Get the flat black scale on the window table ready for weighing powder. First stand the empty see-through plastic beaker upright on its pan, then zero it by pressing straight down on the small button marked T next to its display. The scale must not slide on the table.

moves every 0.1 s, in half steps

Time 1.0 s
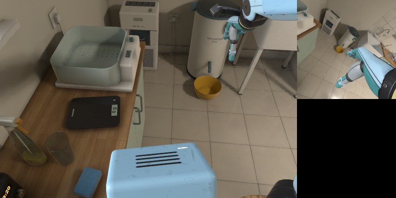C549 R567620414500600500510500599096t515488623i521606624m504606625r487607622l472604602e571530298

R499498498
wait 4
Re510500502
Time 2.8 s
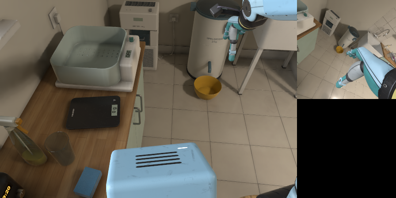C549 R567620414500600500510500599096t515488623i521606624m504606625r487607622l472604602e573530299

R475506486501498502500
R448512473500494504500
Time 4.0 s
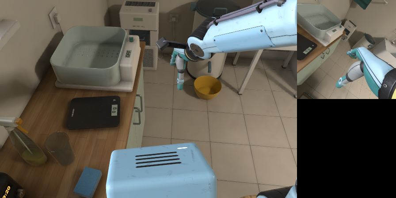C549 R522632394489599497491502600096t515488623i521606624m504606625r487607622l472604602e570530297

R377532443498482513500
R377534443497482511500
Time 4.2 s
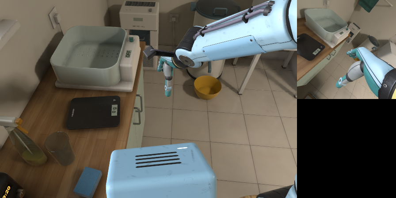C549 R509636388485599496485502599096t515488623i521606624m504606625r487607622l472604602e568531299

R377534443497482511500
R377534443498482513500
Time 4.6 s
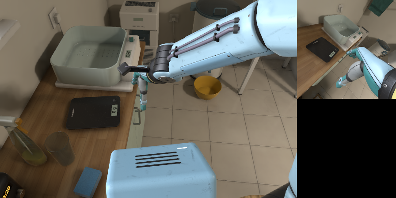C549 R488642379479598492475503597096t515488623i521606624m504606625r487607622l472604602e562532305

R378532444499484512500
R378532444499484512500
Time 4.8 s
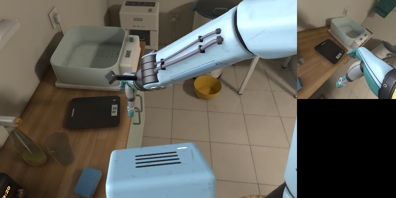C549 R478645375477597491470502595096t515488623i521606624m504606625r487607622l472604602e557533308

R377532443498484510500
R377532443498484510500
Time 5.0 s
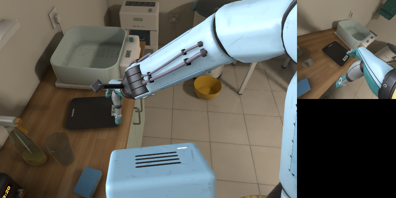C549 R467648370475596489465502594096t515488623i521606624m504606625r487607622l472604602e551535310

R377532443498486510500
R377532443498486510500
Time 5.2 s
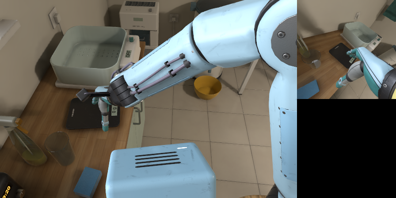C549 R457651365473595487461501592096t515488623i521606624m504606625r487607622l472604602e544537311

R378530444497488508500
R384528448499492507500
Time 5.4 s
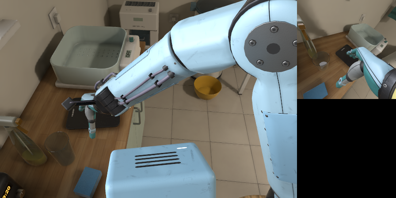C549 R449653362471595486458501591096t515488623i521606624m504606625r487607622l472604602e538540313

R396526453
R411522459
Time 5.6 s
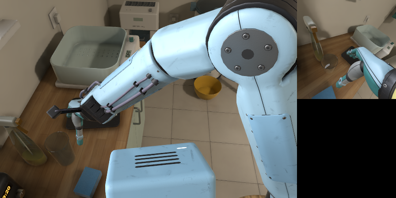C549 R437656357470594485456500590096t515488623i521606624m504606625r487607622l472604602e532543314

R428516466
R448510473
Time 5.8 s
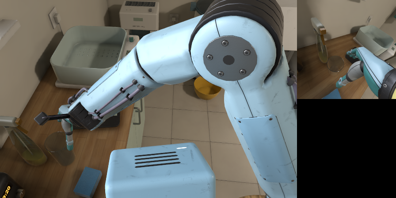C549 R431658354470594485456500590096t515488623i521606624m504606625r487607622l472604602e527546315

R471506484
R487500493
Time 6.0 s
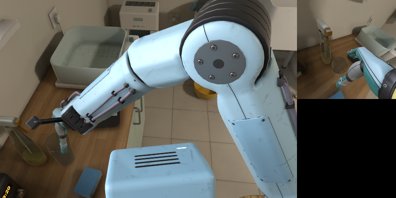C549 R427659352470594485456500590096t515488623i521606624m504606625r487607622l472604602e525547315

hold
R499498498
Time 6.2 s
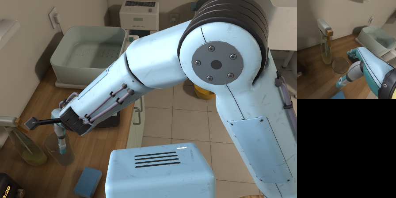C549 R427659352469594485456500590096t515488623i521606624m504606625r487607622l472604602e525547315

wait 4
R504496498
hold
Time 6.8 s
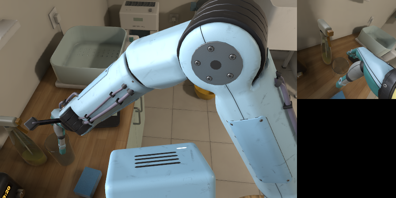C549 R427659352469594485456500590096t515488623i521606624m504606625r487607622l472604602e525547315

hold
hold
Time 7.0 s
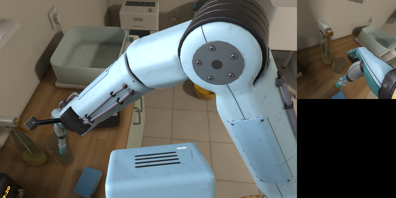C549 R427659352469594485456500590096t515488623i521606624m504606625r487607622l472604602e525547315

R485510501
R471524504
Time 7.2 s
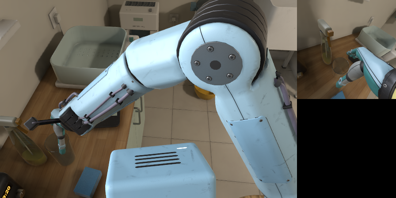C549 R426660352469594485456500590096t515488623i521606624m504606625r487607622l472604602e524547315

R464546505500498500500
R469560505
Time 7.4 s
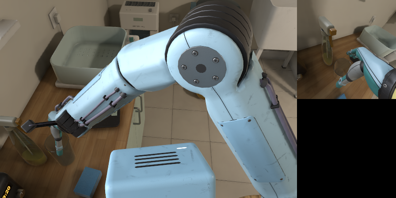C549 R422664353470594485456500590096t515488623i521606624m504606625r487607622l472604602e521550317

R480568501
R491564500t500502501i500499501m500498500r500498500l500499501
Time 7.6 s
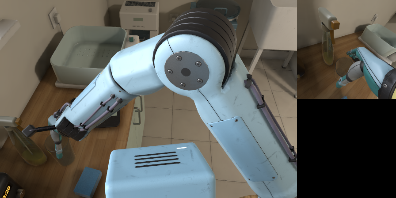C549 R421668353470594485455500590096t515488623i521606624m504606625r487607622l472604602e517554319

R497552499t500505501i500495501m500495500r500495500l500497502
R500538500t500504501i500495501m500495500r500495500
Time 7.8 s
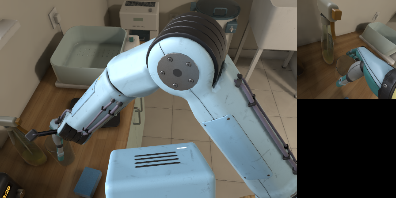C549 R421674353470594485455500590096t515492624i521602625m504603625r488603622l472602603e514556321

R501522497t500504501i500494501m500495500r500495500l500497501
Rt500505500i500495500m500495500r500495500l500497502
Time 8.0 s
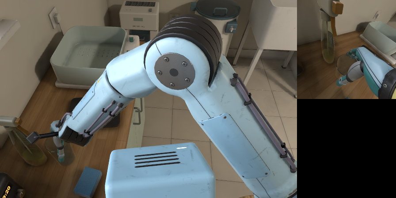C549 R420676353470594485455500589092t515493624i521600625m504601625r488601622l472601604e513558323

Rt500503501i500499500m500499500l500497502
Rt500510501i500497500m500498500
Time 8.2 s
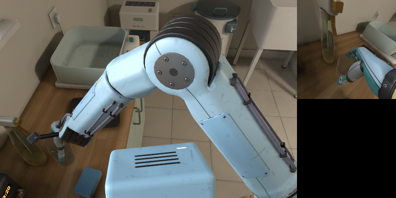C549 R420676353469594485455500589087t515496625i521597625m504599625r488597622l472599605e513558323

Rt500501500i500499500m500498500l500503499
Rt500506500i500496500r500496500l500502499
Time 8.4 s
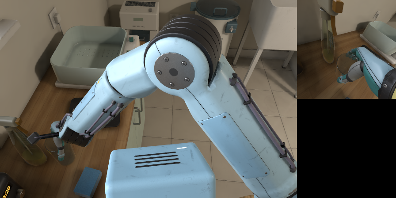C549 R420676353469594485455500589082t515500625i521596626m504597625r488597622l472599605e513558323

Rt500512501i500493501m500496500r500495500l500499501
Rt501521500i500488501m500493500r500494500l501494503
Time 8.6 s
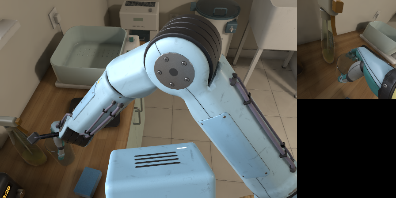C549 R420676353469594485455500590076t515503625i521593626m504596625r488594622l472600605e513558323

R502488499l501493503
R502470499t501515499i499487500m500494500r500496500l500494502
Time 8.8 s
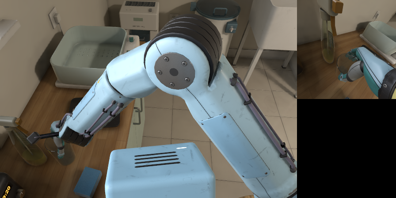C549 R421676353470594485455500590069t515508625i521592626m504592625r488591622l473593608e514558323

R502446504t501515499i499485500m500494500r500496500l500495502
R504426512
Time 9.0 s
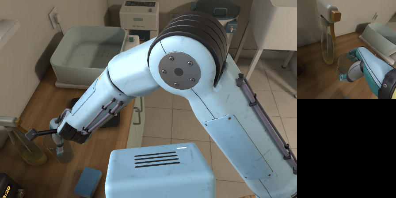C549 R421673353469594485455500590068t515508625i521591625m504591625r488589622l472591609e515556321

R511426533500498500500t501516499i499488500m500496500
R518440565500494500500
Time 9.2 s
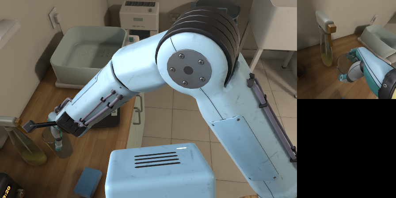C549 R421665356470594485455500589068t515508625i521590625m504591625r488587622l473589609e518553319

R526462597500492500500
R530484613500488500500
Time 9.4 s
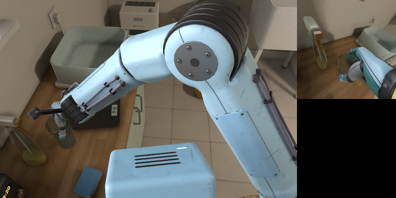C549 R424662365470594484453500588068t515508625i521590625m504591625r488587622l473589609e521552322

R534498620500486500500
R536504624500486500500
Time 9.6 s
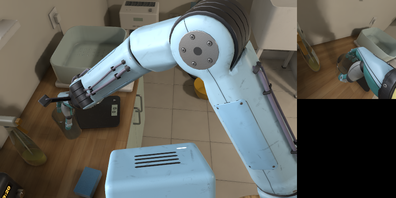C549 R426663375471594482449501586068t515508625i521590625m504591625r488587622l473589609e524554329

R535504622501486502500
R533504618501486502500
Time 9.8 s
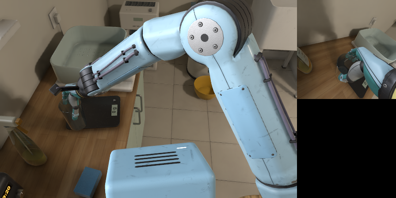C549 R428663382472594482447500585068t515508625i521590625m504591625r488587622l473589609e529557339

R530502608501488502500
R528502596501490502500
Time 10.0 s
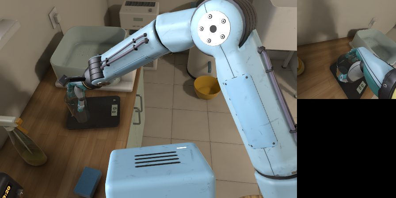C549 R431664394472594481443500582068t515508625i521590625m504591625r488587622l473589609e535562350

R523500578
R518500560500496500500
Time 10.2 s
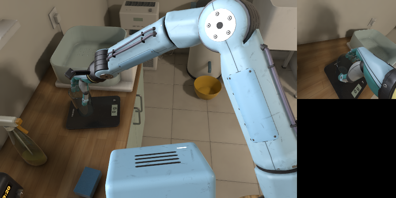C549 R433664401472594480441500581068t515508625i521590625m504591625r488587622l473589609e540566357

R513500541
hold
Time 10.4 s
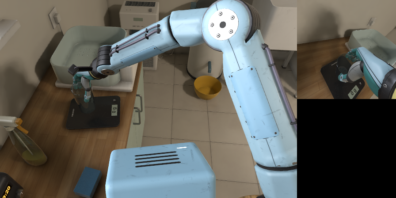C549 R434665404473594480441500581068t515508625i521590625m504591625r488587622l473589609e543569361

R504498507
hold
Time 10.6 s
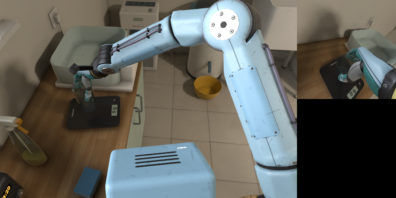C549 R435665405473594480441500581068t515508625i521590625m504591625r488587622l473589609e544570362

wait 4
R498496496
hold
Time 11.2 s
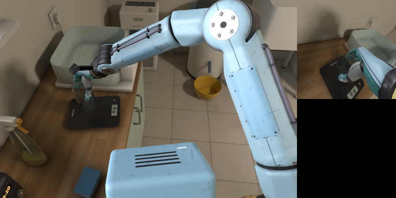C549 R435665405473594480441500581068t515508625i521590625m504591625r488587622l473589609e544570362

hold
R501498497
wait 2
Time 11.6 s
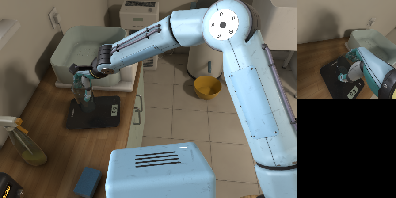C549 R434665405473594480441500581068t515508625i521590625m504591625r488587622l473589609e544570362

R501514497e498508505
R501530497e488510504
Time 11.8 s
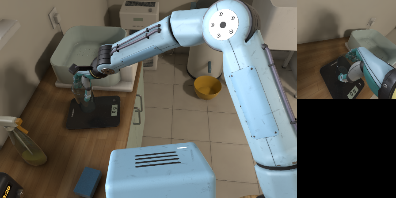C549 R434665405473594480441500581068t515508625i521590625m504591625r488587622l473589609e544570362

R501538497
R501534497
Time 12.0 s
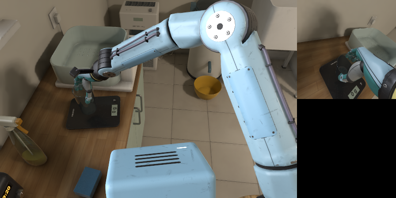C549 R434669404473594480441500581068t515508625i521590625m504591625r488587622l473589609e542571363

R501524497
R501516497t500512500i500491501m501497500
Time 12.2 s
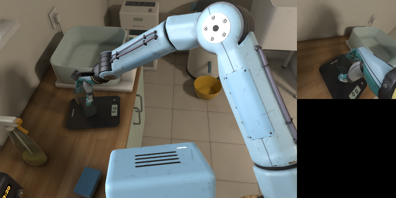C549 R434671404473594480441500581068t515508625i521590625m504591625r488587622l473589609e541572362

Rt500504500i500497500m500499500
Rt500499500i499500500m500501500
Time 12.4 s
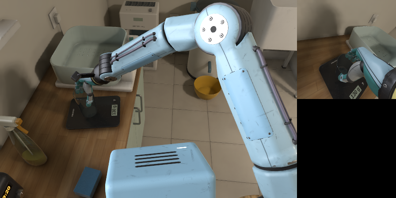C549 R434672404473594480441500581068t515507625i521591625m504591625r488587622l473589609e540572362

Ri500501500r500501500l500501500
Ri500501500m500501500r500502500l500502499
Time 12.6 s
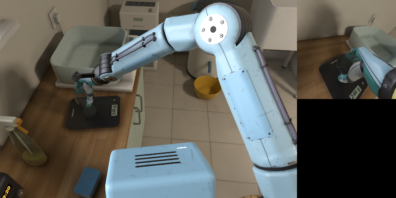C549 R434672404473594480441500581071t515506625i521592625m504592625r488587622l473589609e540572362

Rt500499500i500501500m500501500
Rt500497500i500503500m500503500r500504500l500504499
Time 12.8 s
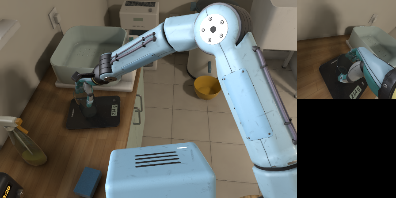C549 R434672404473594480441500581072t515505625i521593625m504592625r488589622l473588609e540572362

Rt500496500i500504500m500504500r500504500l499506498
Rm500502500
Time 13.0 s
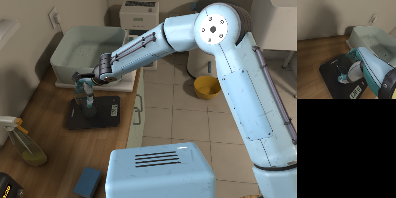C549 R434672404473594480441500581075t515504625i521595625m504594625r488591622l473590609e540572362

Ri500501500m500501500
Rt500498500m500501500r500503500l500503499
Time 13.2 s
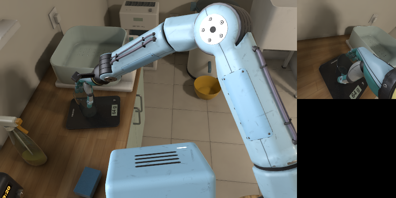C549 R434672404473594480441500581079t515502625i521596625m504595625r488593622l472594608e540572362

R502494499t500494500i500503500m500505500r500508500l500506497
R502492499t500490499i500506500m500508500r500509500l500508496
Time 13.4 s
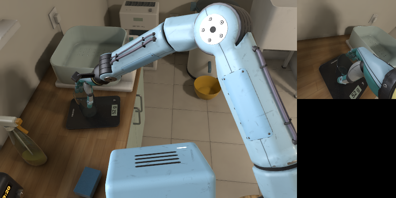C549 R434672404473594480441500581081t515500625i521597625m504596625r488594622l472595607e540572362

Rt500490499m500508500r500508500l500507496
R501494497i500504500r500506500l499506497
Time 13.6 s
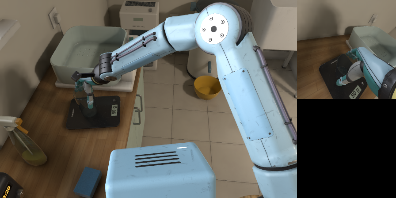C549 R434672404473594480441500581093t515493624i521602625m504602625r487601622l473599605e540572362

Rt500497499i500503499
Rm500501500
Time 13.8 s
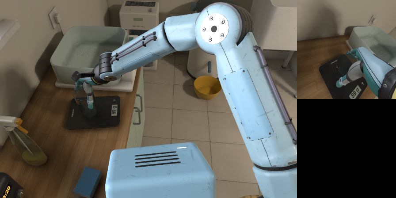C549 R434672404473594480441500581096t515490624i521604625m504605625r487605622l472601604e540571362

hold
hold
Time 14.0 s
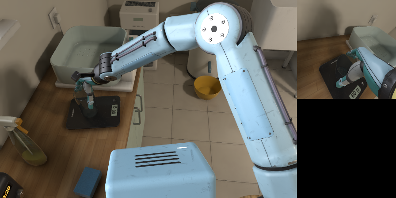C549 R434672404473594480441500581096t515489623i521602625m504605625r487606622l472603603e540571362

hold
hold
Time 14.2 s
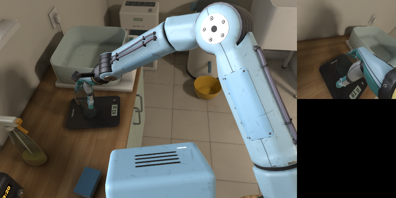C549 R434672404473594480441500581096t515489623i521602625m504605626r487606622l472603603e540571362

R502498499
hold
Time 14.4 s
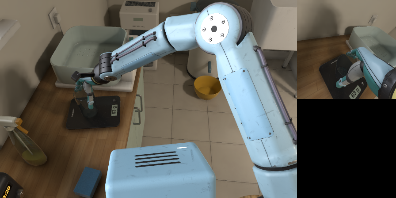C549 R434672404473594480441500581096t515489623i521602625m504605626r487606622l472603603e540571362

hold
R502476499
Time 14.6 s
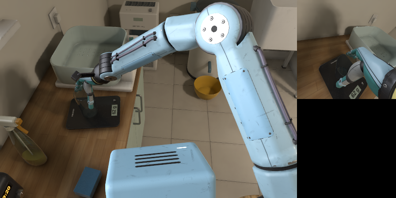C549 R434672404473594480441500581096t515489623i521602625m504605626r487606622l472603603e540572362

R502452499
R512422501
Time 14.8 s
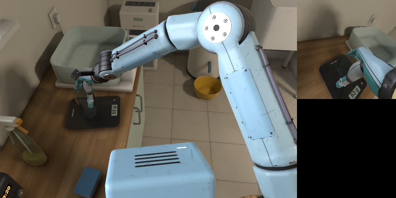C549 R435669405473594480441500581096t515489623i521602625m504605626r487606622l472603603e542571362

R525412500502500499500
R562430506506500490500
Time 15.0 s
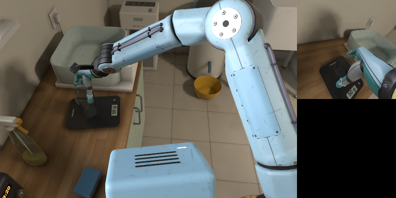C549 R436662405473594480441500581096t515489623i521602625m504605626r487606622l472603603e546568362

R597460508515498481500e557448470
R621486511519498472500
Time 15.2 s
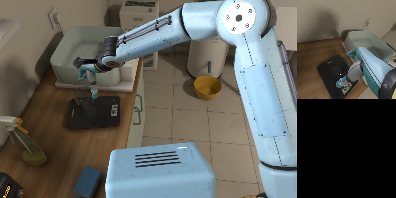C549 R443658406477596483441500581096t515489623i521602625m504605626r487606622l472603603e551564360

R628498512523500470500
R619502512521500471500
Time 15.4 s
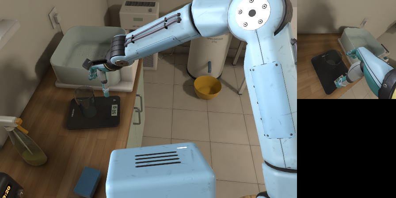C549 R454658407485598489441500581096t515489623i521602625m504605626r487606622l472603603e554559356

R605502510520500474500
R585502507514500479500
